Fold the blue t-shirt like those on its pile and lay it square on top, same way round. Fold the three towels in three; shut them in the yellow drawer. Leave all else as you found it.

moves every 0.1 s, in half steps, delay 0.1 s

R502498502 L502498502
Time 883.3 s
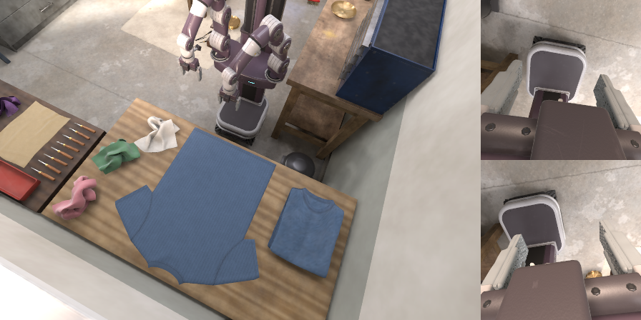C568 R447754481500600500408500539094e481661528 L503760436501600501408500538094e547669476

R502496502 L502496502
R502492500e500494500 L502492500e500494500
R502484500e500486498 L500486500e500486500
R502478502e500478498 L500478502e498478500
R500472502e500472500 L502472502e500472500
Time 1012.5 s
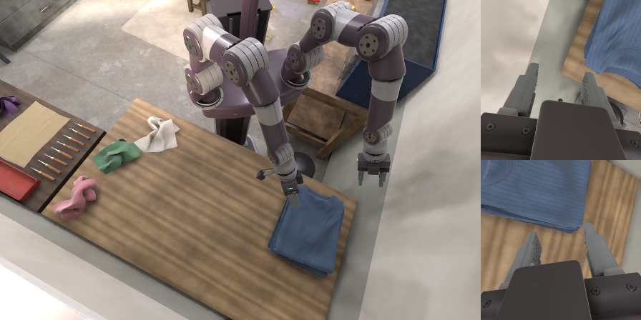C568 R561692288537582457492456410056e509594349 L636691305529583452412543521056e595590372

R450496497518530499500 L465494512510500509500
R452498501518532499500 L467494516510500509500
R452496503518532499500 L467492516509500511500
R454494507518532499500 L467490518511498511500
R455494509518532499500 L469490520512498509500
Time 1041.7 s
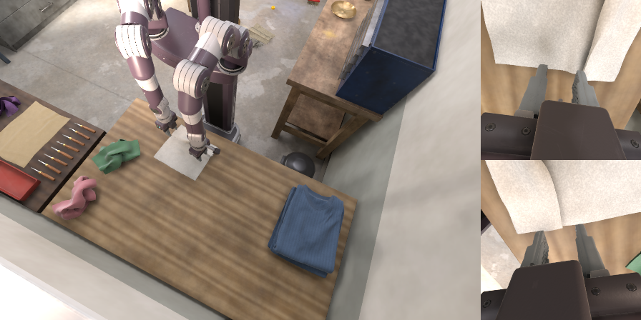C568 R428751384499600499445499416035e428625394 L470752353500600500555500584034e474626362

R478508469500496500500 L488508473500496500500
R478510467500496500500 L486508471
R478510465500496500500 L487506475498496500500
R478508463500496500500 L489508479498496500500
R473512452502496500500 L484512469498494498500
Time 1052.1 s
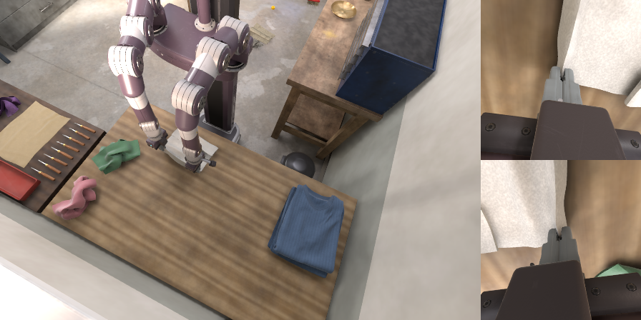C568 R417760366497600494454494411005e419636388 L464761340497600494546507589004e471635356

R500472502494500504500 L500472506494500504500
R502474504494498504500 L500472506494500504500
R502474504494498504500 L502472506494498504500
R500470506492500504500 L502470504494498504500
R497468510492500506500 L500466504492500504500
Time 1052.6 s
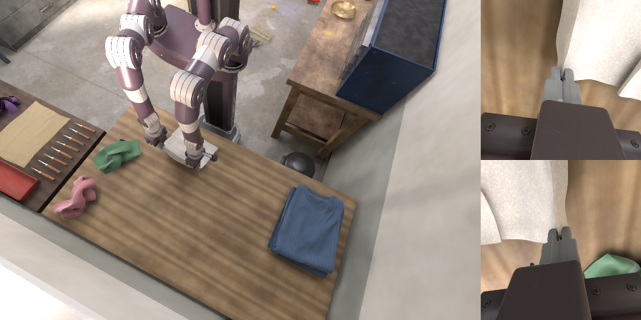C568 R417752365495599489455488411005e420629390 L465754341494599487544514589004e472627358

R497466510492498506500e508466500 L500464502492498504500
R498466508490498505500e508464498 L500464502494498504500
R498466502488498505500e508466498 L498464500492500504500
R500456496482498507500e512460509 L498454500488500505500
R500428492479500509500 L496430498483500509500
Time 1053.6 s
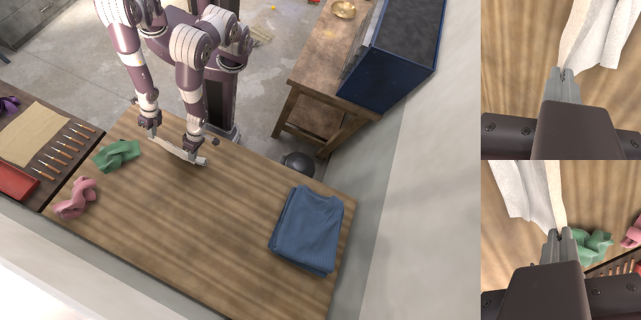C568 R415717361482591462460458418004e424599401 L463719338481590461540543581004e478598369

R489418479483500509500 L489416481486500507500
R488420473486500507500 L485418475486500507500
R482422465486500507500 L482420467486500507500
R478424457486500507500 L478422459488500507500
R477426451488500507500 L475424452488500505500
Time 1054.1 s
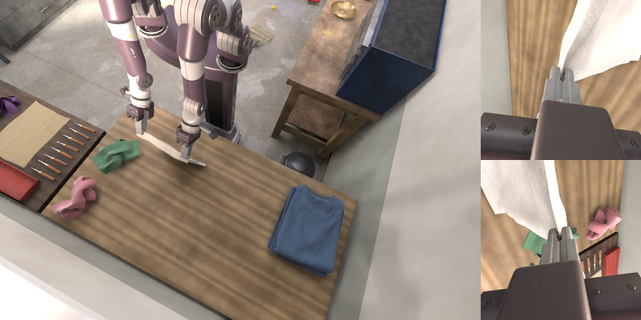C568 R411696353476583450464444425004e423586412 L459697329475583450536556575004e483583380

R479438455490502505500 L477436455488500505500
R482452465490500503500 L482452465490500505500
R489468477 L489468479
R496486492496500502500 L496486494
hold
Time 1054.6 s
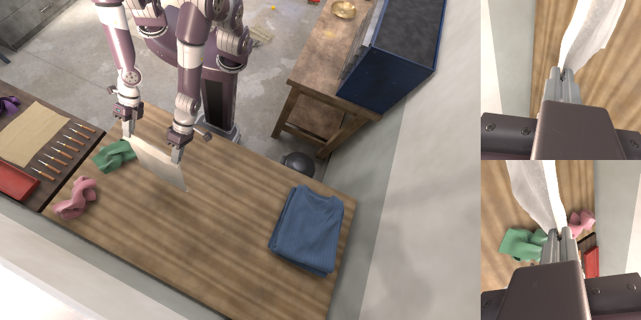C568 R407685345474579445465439429004e421582415 L455686321473579445535561571004e484579384

hold
hold
hold
L500498504
hold
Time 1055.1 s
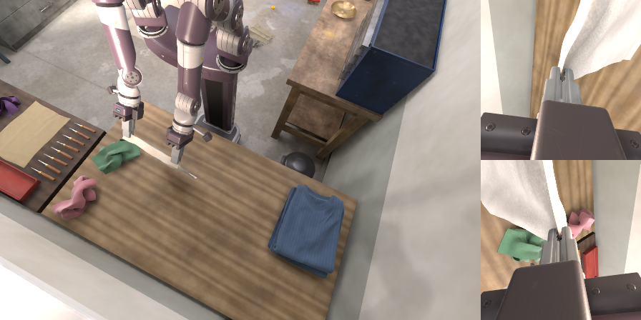C568 R407685345473579445466439429004e421582415 L455686321473579445534561571004e484579384

L500498504
hold
hold
hold
hold
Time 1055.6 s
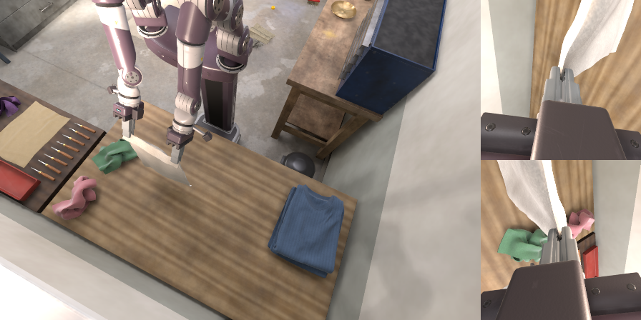C568 R407685345473579445466439429004e421582415 L455686321473579445534561571004e484579384

hold
hold
hold
hold
hold
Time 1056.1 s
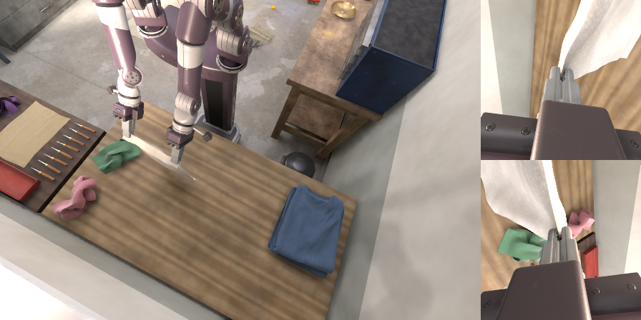C568 R407685345473579445466439429004e421582415 L455686321473579445534561571004e484579384

hold
hold
hold
hold
hold
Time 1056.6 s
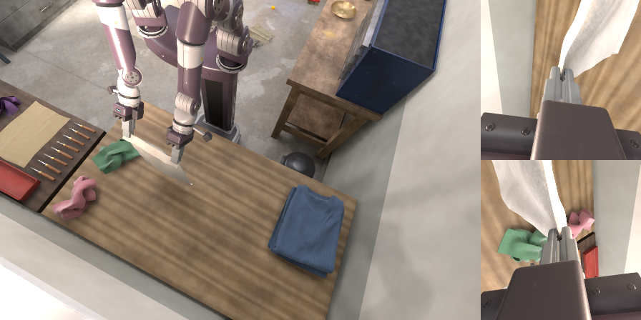C568 R407685345473579445466439429004e421582415 L455686321473579445534561571004e484579384

hold
hold
hold
hold
hold
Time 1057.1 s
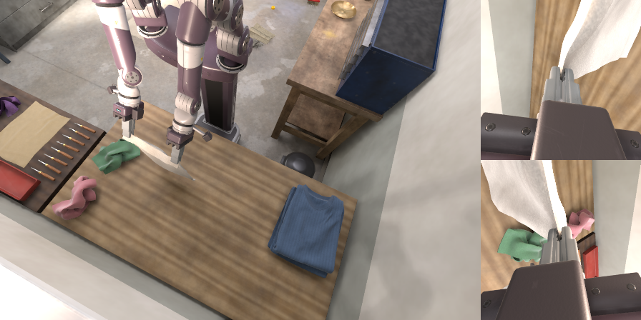C568 R407685345473579445466439429004e421582415 L455686321473579445534561571004e484579384

hold
hold
hold
hold
hold
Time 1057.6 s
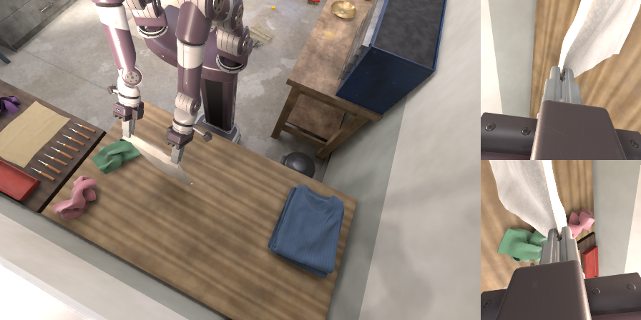C568 R407685345473579445466439429004e421582415 L455686321473579445534561571004e484579384

hold
hold
hold
hold
hold
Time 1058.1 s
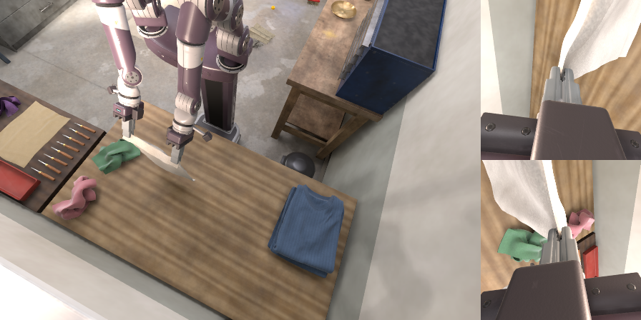C568 R407685345473579445466439429004e421582415 L455686321473579445534561571004e484579384

R493508490 L495508490
R487520475 L487520475
R482532465 L482532467
R482542463 L480542465
R487546475 L487548477
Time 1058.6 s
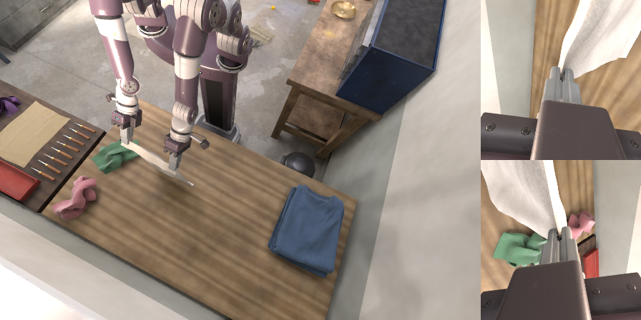C568 R403692338473579445465439429004e419589408 L451693314473579445535561571004e481587376

R494548494500500500500 L494550494500500500500
R505550512504500498500 L503552510502500498500
R512554527508500496500 L511554525506500496500
R514554533508500496500 L516554533508500496500
R516552537508500494500 L518552537508500494500
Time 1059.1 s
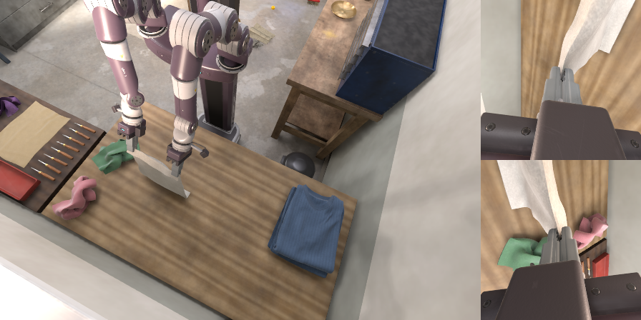C568 R404708340475582449464443426004e419599401 L453709317475582449536557574004e478596369

R518548541510500495500 L518550539510500495500
R518546543510500495500 L518548541510500495500
R517544545510500495500 L521544545510500495500
R519542545512500495500 L523542547512500495500
R521540547512500495500 L523542551512500495500
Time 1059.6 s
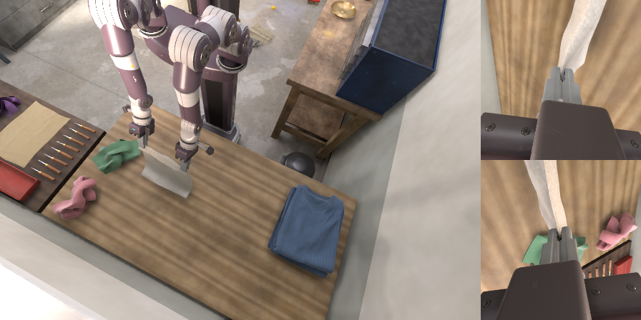C568 R410721351479588457462453421004e422605397 L458722328479588458539547579004e476603366

R521540549512500495500 L523540551512500495500
R521538549512500495500 L523538549512500493500
R521538549510500495500 L523540549512500493500
R521538549510500495500 L523540549510500495500
R521538551510500495500 L523540549508500494500
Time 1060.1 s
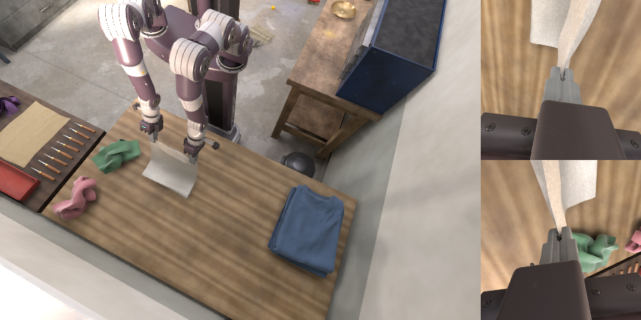C568 R416733364484593467460463416004e425611394 L465734341484593467541536584004e475611363

R521536549508500494500 L523538549508500494500
R521538549508500494500 L523538549510500497500
R521536551510500497500 L523536549510500497500
R521534551510500497500 L523536551508500494500
R523532551508500494500 L523534551508500494500
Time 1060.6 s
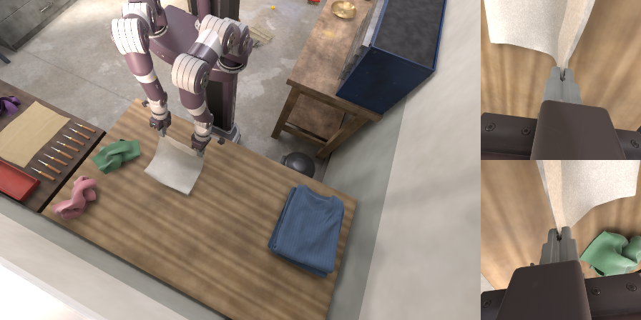C568 R422743377487596475458472414004e430619392 L471745355488596475542528586004e474620361

R523532553508500494500 L523532551508500496500
R523528553508500496500 L525530554508500496500
R523528553506500496500 L525528554506500496500
R519522547504500496500 L523522547506500496500
R518518543506500498500 L520518541506500496500
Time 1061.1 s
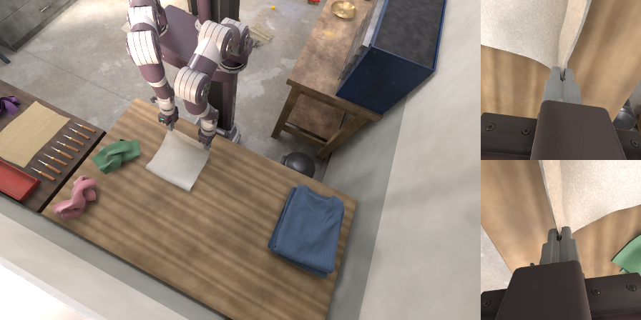C568 R429752390491598480457478412004e437628391 L478753368491598481543521588004e474630360

R518514537506500498500 L518516539
R514512535 L514514535504500498500
R510510531504500498500 L512510529
R505506518 L507504516502500498500
R502500506500500498500
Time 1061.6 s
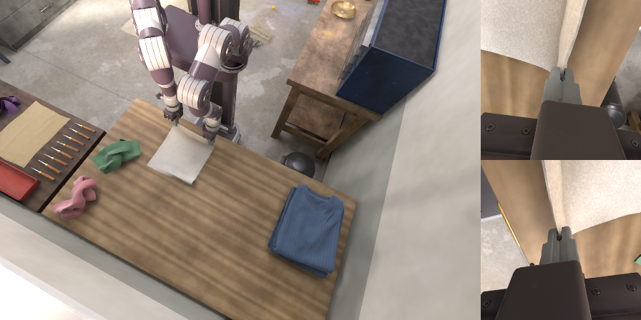C568 R433755398491598484457482411004e443632392 L481757376492598484543517588004e475636360

R500498502500500498500e482490537
Re482490537
Re482490533
Re484490533
R498498500500500500500 L498498500
R494498492496500502500 L494498492496500502500
R491500483492500504500 L489498479490500505500
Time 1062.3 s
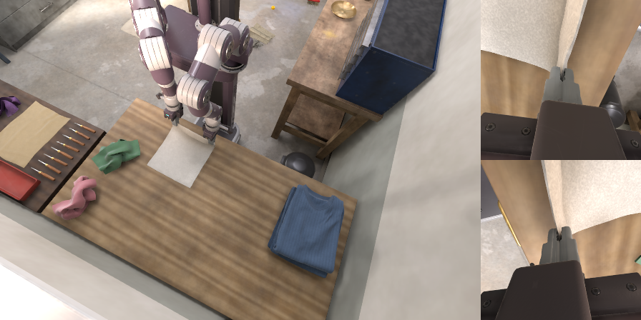C568 R432755397491598482457480412004e443632392 L481756375492598483543519588004e475636360

R486500473486500505500 L482498469486500507500
R480500465481500509500 L478498459481500509500
R478502461479500511500 L478500457479500511500
R480504461479500509500 L478504459479500511500
R480510459479500509500 L478510459479500509500
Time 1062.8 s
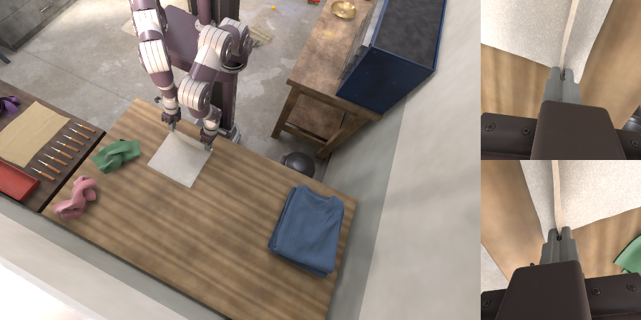C568 R427756387484593468459464416004e441635391 L475757364484593468541536584004e475639360

R480518461479500511500 L480516463479500509500
R484522473481500509500 L486518473481500509500
R491520485486500507500 L491518485486500507500
R496518498 L496518498
R500516504 L502516506
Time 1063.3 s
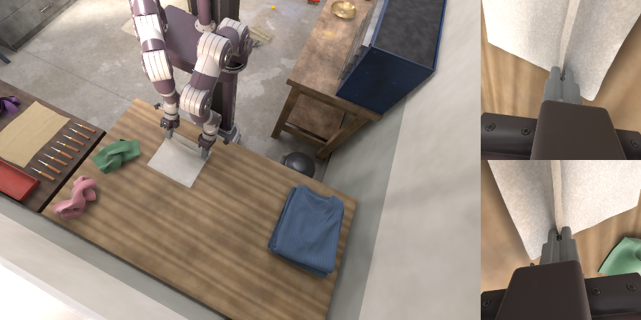C568 R424761380478587456462451422004e442645391 L472763357478587456538549578004e475648361

R502512506 L504512508
R502508506 L502508506
R502504506
L500500504498500500500
hold
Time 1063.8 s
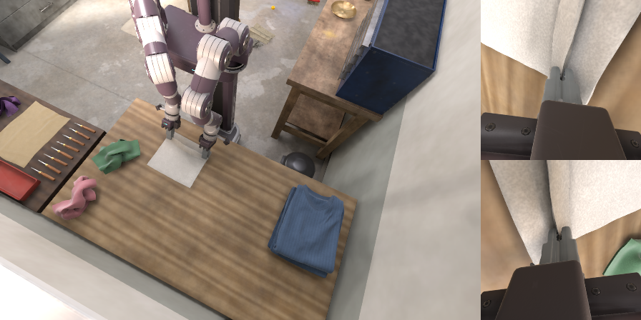C568 R424764381478587456462451422004e443647392 L473765358478587455538550578004e475651361

hold
R498496500498500500516 L500494500500500500517
R498490498 L498490498
R496484496 L496484496
R494480494502500500500 L494480494
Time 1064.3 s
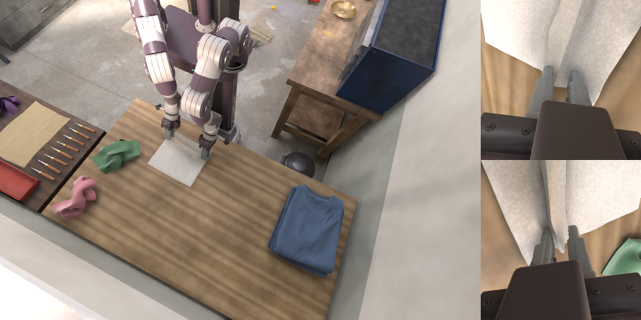C568 R424762381478587455462450422020e442645391 L472763357478587455538550578021e475648361

R494470492504500498500 L493470490504500498500
R495462490506500496500 L493462490506500496500
R493454486506500496500 L493452486506500496500
R491450483506500496500 L491448483506500496500
R494468492 L493466490504500498500
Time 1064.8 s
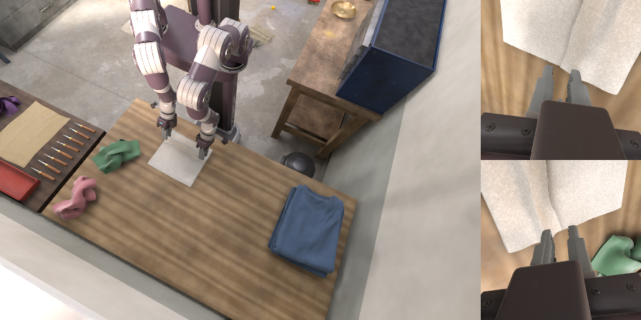C568 R422751377481589460461455420020e436632390 L470752353481589460539545580021e474634360

R498488500
L500498502
hold
R498500500502500500520 L500498500502500500519
R493500488504500500500 L494500492504500498500
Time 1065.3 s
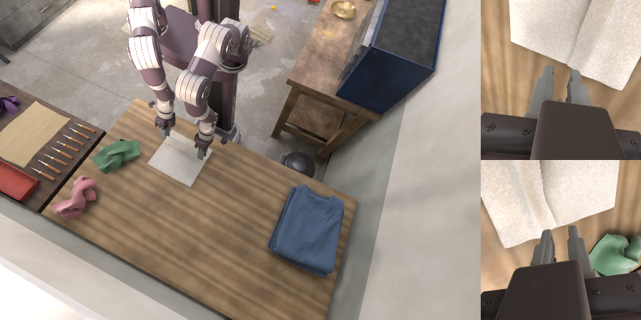C568 R422750376481590461461456419022e435630390 L470751353481590461540543581026e475632360

R486502473506502502500 L487500479506500496500
R478504461512502507500 L480502467510500495500
R471504448516502507500 L474502456514500493500
R471504446516504503500 L475502452517500491500
R475504448516502501500 L473502452519500491500
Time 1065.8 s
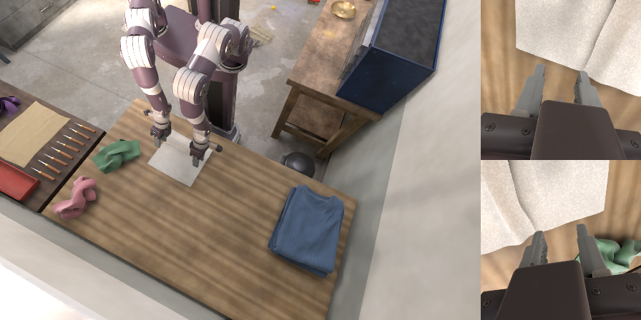C568 R415751364476593472460464415040e429629389 L465752342486595471542532585040e473628359

R481504455516500497500 L476504461517500491500
R484504461514500495500 L480504467512500493500
R482502465510500495500 L482502471512500495500
R480504467512502495500 L482504471514500493500
R480506469514502495500 L482506471517500491500
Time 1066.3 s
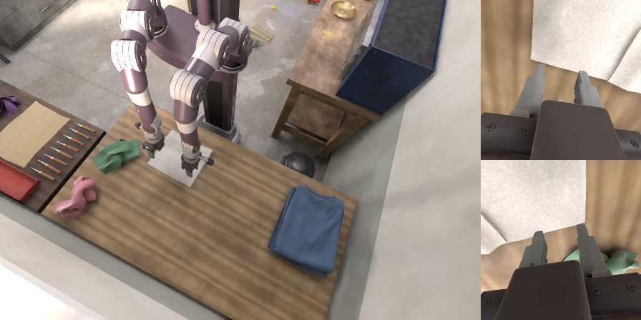C568 R409753353479597487458479412040e421634388 L459754332493599486543516589040e471630358

R484510473517500489500 L484508473516500493500
R489512477515500483500 L485510477514500493500
R491514481511500479500 L487512479512500493500
R491514485511500479500 L489512483512500495500
R495514490509500480500 L493512490510500495500
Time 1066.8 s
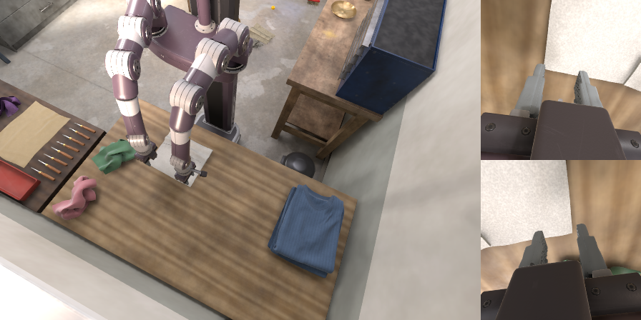C568 R406757346494600501456499410040e413644388 L455758325500600501544500590040e470639356

R498510496507500484500 L496510496508500494500
R498506500505500490500 L500506500
hold
hold
hold
